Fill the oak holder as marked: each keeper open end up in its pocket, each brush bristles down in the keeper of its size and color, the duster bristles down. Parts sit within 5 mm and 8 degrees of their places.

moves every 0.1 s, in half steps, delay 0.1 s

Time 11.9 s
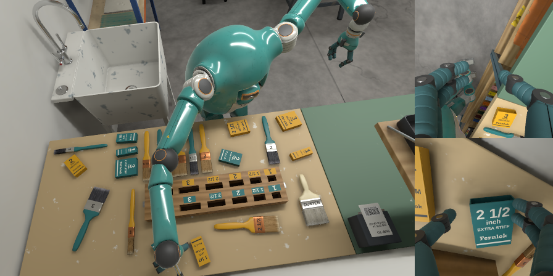C563 R455745252490599498417491444079t500451645i512548647m488548647e453690327 L644710458500600500544500410041t500529646i512471647m488471647e627659530

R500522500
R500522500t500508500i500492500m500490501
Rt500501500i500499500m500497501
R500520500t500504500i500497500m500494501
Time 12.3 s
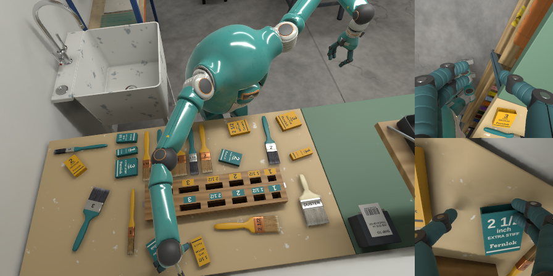C563 R455747252488599496418488445075t500455646i512544647m488549645e451691328 L644710458500600500544500410041t500529646i512471647m488471647e627658530

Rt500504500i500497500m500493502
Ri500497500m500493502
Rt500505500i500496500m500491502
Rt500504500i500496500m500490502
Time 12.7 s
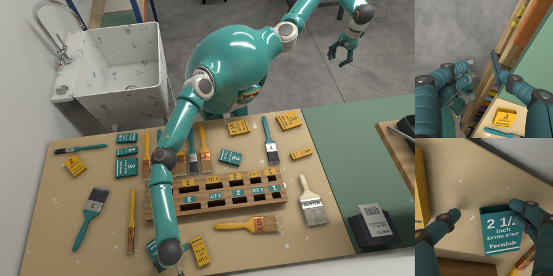C563 R455747252488599496418487445070t500459646i512542647m488549645e451692328 L644710458500600500544500410041t500529646i512471647m488471647e627659530

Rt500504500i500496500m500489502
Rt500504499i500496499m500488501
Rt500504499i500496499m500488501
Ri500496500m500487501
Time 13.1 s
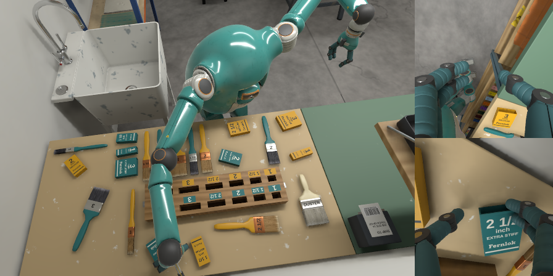C563 R455747252487599496418487445063t500463645i512538646m488548645e451692328 L644710458500600500544500410041t500529646i512471647m488471647e627659530

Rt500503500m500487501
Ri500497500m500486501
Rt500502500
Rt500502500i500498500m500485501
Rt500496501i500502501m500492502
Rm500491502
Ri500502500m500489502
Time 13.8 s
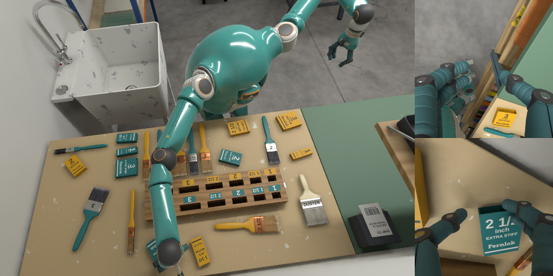C563 R455747252487599496418487445056t500467645i512533646m488547645e451691328 L644710458500600500544500410041t500529646i512471647m488471647e627659530

Rm500486502
R504512502t500492500i500508500m500487503
R504502502t500493500m500486503
R504498502i500506500m500486502
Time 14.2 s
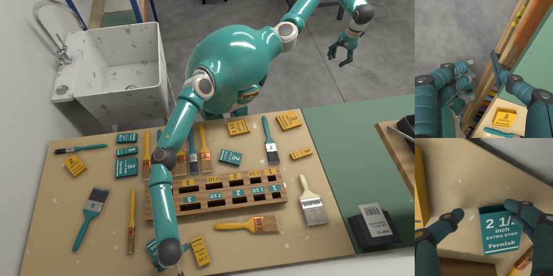C563 R455746252488599496418487445063t500462646i512537647m488547646e451691328 L644710458500600500544500410041t500529646i512471647m488471647e627659530

R502500502m500486501
R500496504t500494500i500506500m500494500
R496488506504498496500m500497500
R484476508504496498500m500501499
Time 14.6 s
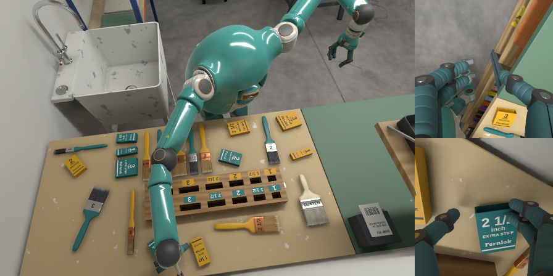C563 R455745252489599497418489444069t500456646i512544647m488539648e451691328 L644710458500600500544500410041t500529646i512471647m488471647e627659530

R470466510506492498500m500508499
R464462510m500509499
R464460506m500507499
R472468500498502500500
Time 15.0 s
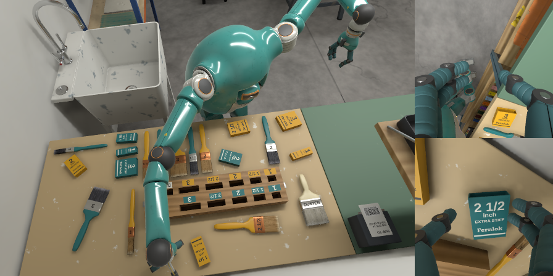C563 R449739254491600500420492441077t500452646i512547647m488544647e450687328 L644710458500600500544500410041t500529646i512471647m488471647e626659530

R484486496496504500500
R490498494
R496500496498502500500
hold
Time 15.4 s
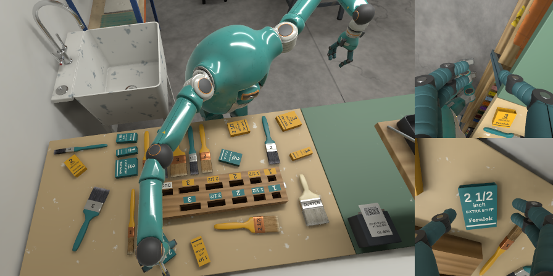C563 R445734254491600498419492442079t500452646i512547647m488547647e449685329 L644710458500600500544500410041t500529646i512471647m488471647e627659530

hold
hold
R502512502
R504526504
